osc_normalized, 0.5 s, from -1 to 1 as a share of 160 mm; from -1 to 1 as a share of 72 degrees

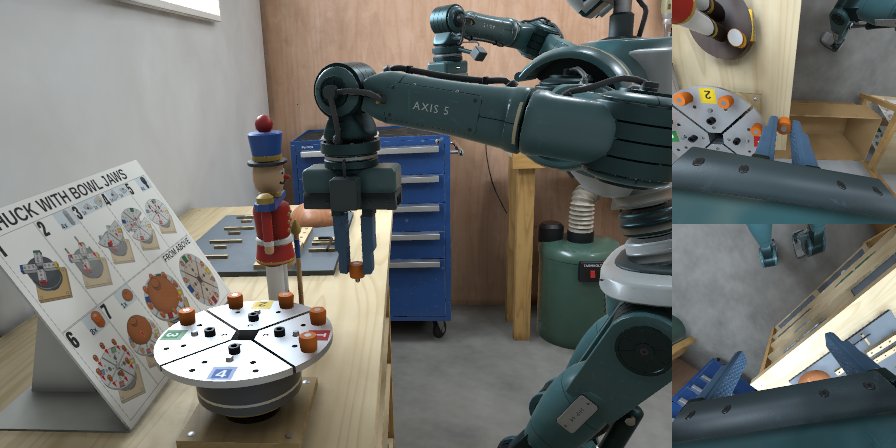R 402 -108 283, 0 0 -100, 0 100 0, 110. L 199 566 170, 0 0 -100, -93 -36 0, 19. Base. Camera -191 1112 403, 59 -77 -26, -80 -60 -6

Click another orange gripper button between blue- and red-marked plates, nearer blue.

[0.000, 0.000, 0.000, 0.000, 0.000, 0.000, -1.00, 0.012, 0.729, -0.020, -0.003, -0.003, 0.079, 1.00, 0.000, 0.000, 0.000]
